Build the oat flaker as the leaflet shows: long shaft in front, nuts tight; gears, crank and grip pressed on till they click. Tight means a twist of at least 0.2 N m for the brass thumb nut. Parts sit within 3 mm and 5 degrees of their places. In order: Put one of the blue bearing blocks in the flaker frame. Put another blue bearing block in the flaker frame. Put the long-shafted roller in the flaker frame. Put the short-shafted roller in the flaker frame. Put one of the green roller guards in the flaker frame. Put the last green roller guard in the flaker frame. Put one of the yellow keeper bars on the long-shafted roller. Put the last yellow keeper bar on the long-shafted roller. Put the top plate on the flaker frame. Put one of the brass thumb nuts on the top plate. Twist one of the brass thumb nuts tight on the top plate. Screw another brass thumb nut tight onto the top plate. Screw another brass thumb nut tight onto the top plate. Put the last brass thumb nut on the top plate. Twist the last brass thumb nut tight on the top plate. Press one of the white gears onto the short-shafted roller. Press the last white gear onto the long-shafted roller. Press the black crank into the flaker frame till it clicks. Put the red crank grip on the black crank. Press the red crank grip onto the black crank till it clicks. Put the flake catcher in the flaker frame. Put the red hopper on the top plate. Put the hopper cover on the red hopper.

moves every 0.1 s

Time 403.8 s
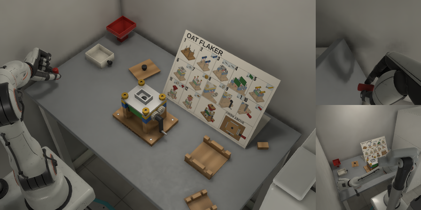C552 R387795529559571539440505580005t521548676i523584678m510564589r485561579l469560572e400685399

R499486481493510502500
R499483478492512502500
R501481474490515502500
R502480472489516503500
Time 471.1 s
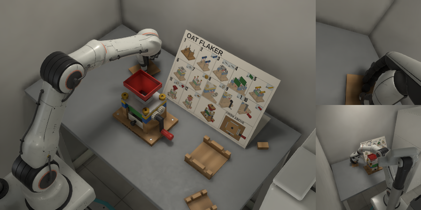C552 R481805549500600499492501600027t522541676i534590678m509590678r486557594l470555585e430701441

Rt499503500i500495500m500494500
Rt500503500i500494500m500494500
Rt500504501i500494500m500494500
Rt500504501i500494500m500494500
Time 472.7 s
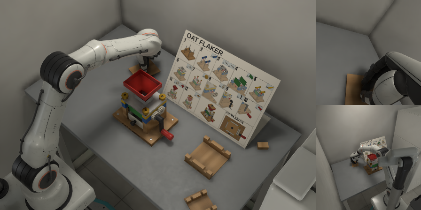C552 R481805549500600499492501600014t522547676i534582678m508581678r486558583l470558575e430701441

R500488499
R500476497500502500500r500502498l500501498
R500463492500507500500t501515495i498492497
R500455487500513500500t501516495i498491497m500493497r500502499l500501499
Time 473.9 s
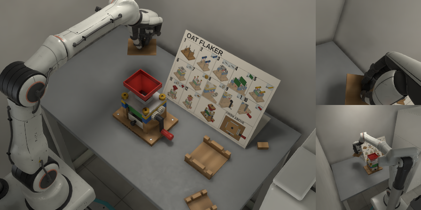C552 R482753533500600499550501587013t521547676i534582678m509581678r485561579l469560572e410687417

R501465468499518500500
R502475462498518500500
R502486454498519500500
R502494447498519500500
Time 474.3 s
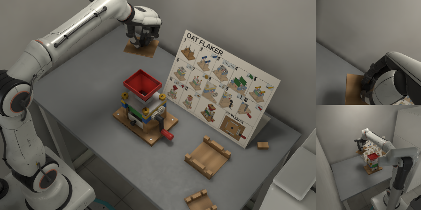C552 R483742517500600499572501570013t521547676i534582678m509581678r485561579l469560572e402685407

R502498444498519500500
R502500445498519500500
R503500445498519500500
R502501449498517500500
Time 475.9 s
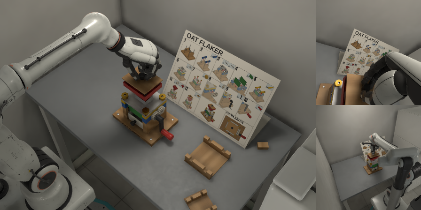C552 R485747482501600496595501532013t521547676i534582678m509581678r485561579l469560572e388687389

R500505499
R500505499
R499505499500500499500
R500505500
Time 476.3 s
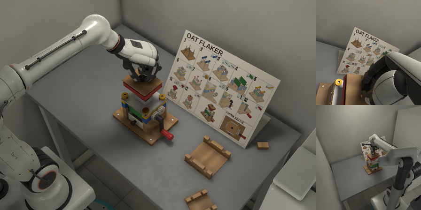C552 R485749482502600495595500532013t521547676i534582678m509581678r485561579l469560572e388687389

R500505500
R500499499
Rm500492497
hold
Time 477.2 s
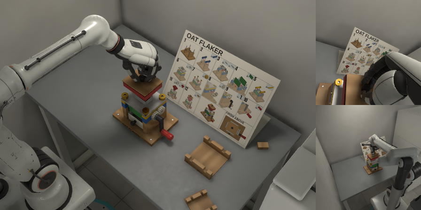C552 R485748482502600495595500532013t521547676i534582677m509581678r485561579l469560572e388687389

R500494500
R500498499
hold
hold
hold
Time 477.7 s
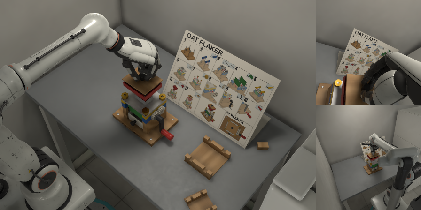C552 R485747482502600495595500532013t521547676i534582677m509581678r485561579l469560572e388687389

R500500501498502500500
R500501502496503501500
R501503502496502501500
R501504500
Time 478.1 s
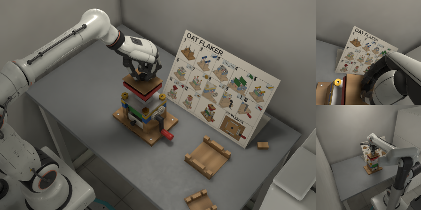C552 R485748482501600490596502529013t521547676i534582677m509581678r485561579l469560572e390686391

R500505499
R499505499
R499505499
R500499500
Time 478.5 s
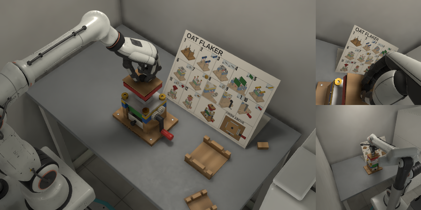C552 R485749482501600491596501529013t521547676i534582677m509581678r485561579l469560572e390686391

hold
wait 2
R500499499
hold
R500498499
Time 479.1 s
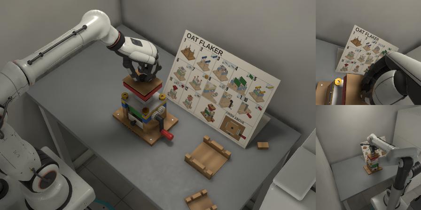C552 R485749482501600490596502529013t521547676i534582677m509581678r485561579l469560572e391686391

R500494499
R500492499
R500494499
hold
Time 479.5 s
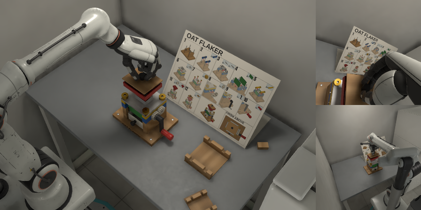C552 R485747482501600490596502529013t521547676i534582677m509581678r485561579l469560572e391686391

hold
hold
hold
hold
R500500500
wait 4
R500500500498500499500
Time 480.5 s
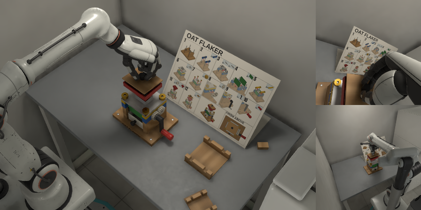C552 R485747482501600490596502529013t521547676i534582677m509581678r485561579l469560572e391686392

R500502500497500499500
R500504500
R500505499
R500505499
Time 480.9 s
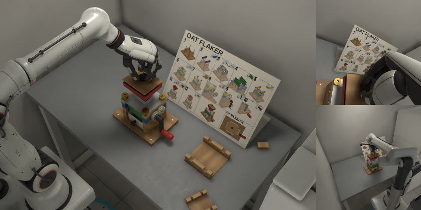C552 R485749482502599488596502529013t521547676i534582677m509581678r485561579l469560572e391686392

R500505499
R500503499
R500502499
R500499499
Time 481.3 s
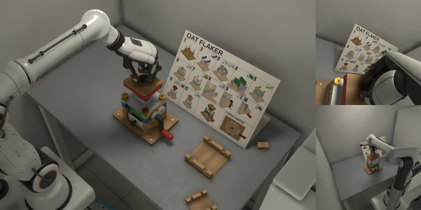C552 R485750482502599488596501529013t521547676i534582677m509581678r485561579l469560572e391686392

hold
hold
hold
hold
hold
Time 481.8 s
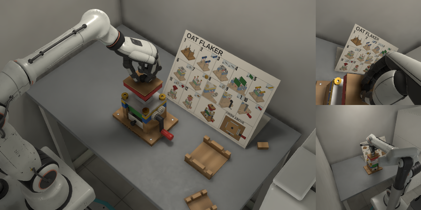C552 R485750482502599488596501529013t521547676i534582677m509581678r485561579l469560572e391686392

R500497499
R500494499
R500492500
R500493500
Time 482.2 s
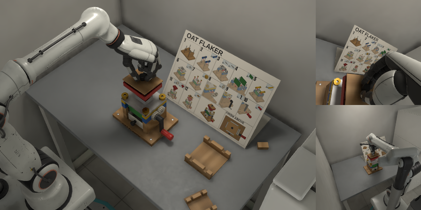C552 R485747482502599488596502529013t521547676i534582677m509581678r485561579l469560572e391686392

hold
R500498499
Rt502520494
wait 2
R500501500501499500500
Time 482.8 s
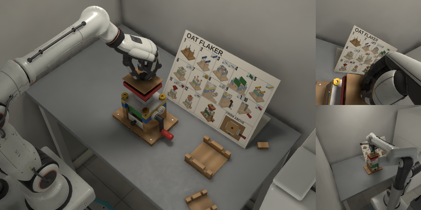C552 R485747482502599488596502529013t521547676i534582677m509581678r485561579l469560572e391686392

R499504500
R499505500
R499505500
R500505499
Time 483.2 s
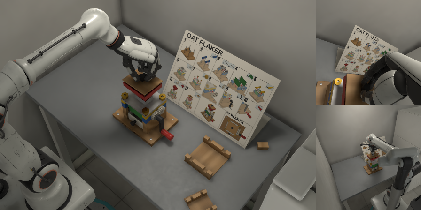C552 R485749483502599488595502530013t521547676i534582677m509581678r485561579l469560572e391686392

R500505499
hold
hold
hold
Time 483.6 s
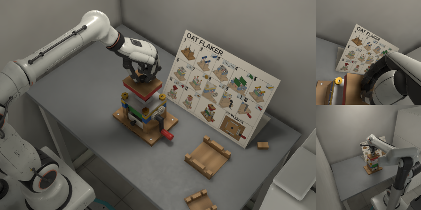C552 R485750482502599488595502530013t521547676i534582677m509581678r485561579l469560572e391686392

Rt502512497i498494499m500495498
Rt500502500i500499500m500499500
Rt500499500i500501500m500501500
Rt500499499i500501499m500501499
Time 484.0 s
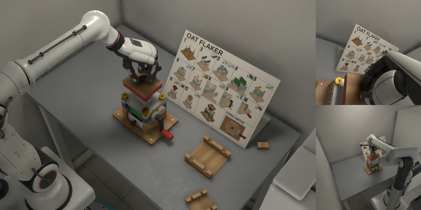C552 R485750482502599488595501530017t521545677i534583678m509583679r485561579l469560572e391686392

Rt500499499i500502499m500502499
Rt500498500i500502500m500503500
Rt500493500i500508500m500511500r500498503l501498503
Rt500491500i500510500m500512500r500499505l500498505
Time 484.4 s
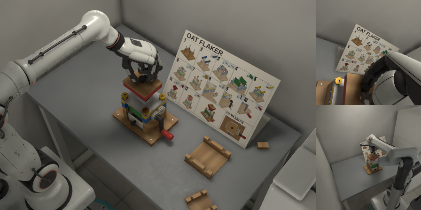C552 R485750482502599488595501530023t521542676i534587678m509587678r485560580l469559573e391686392

Rt500494500i499509500r501496507l501497508
Rt500499501r500498508
Rr500499506l500500504
Rt500501500r500501505l501500502
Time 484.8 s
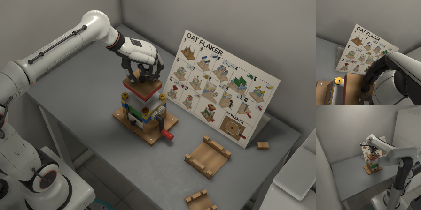C552 R485750482502599488595502530037t521537677i533595677m509596678r486557590l469557581e391686392

Rr500500503l501500502
Rr500500503l501500502
Rl500500502
R500497499l500499502
R500489499
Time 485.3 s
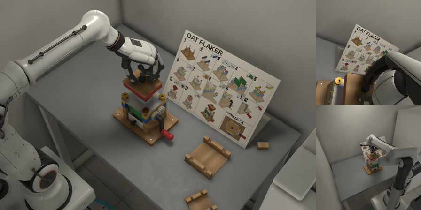C552 R485750482502599488595502530037t521537676i533596677m509596678r486557594l469556584e391686392

R496481496t500495500i500505501m500505500
R488477488t500489500i500511501m500510500
R480480480t500485500i500515500m500515500
R474488475t500488500
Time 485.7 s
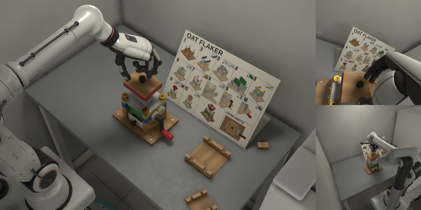C552 R480742478502599489595501530058t521527677i533606678m509606678r486557594l469555585e387687387

R473495474
R478499479i500502500
R485500486
R494501494
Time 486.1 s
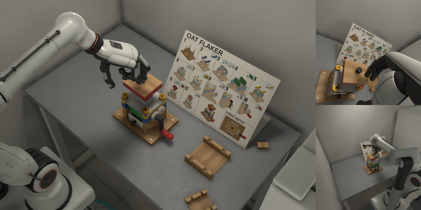C552 R470740469503599489595500530070t521521677i533612678m509612678r486557594l469555585e381691376

R499501498
hold
hold
R501489500
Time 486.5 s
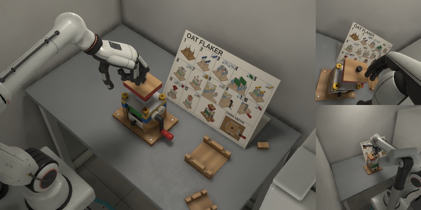C552 R470740468502599489595501530070t521520677i533612678m509612678r486557594l469555585e381691376

R501477500
R500469499
R500468499
R500471500
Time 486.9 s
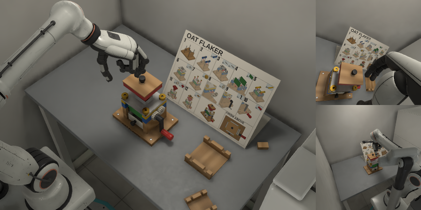C552 R470728468502599489595501530070t521520677i533612678m509612678r486557594l469555585e382690378

R500480500
R500489500
hold
R501500500500499500500
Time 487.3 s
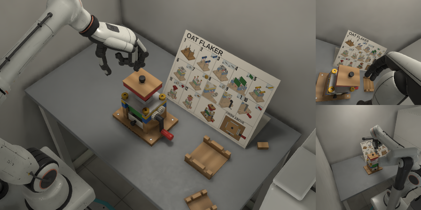C552 R470723468502599488595501530070t521520677i533612678m509612678r486557594l469555585e383690379

hold
hold
hold
hold
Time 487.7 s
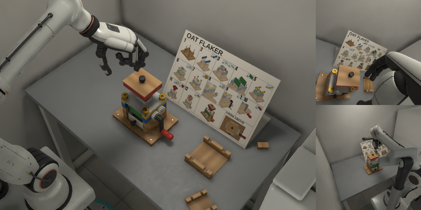C552 R470723468502599488595501531070t521520677i533612678m509612678r486557594l469555585e383690379

hold
hold
hold
hold
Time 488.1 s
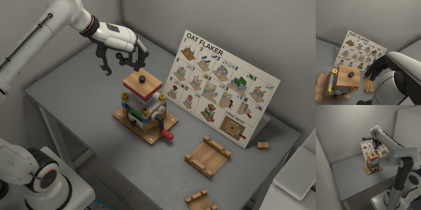C552 R470723468502599488595501531070t521520677i533612678m509612678r486557594l469555585e383690379

done
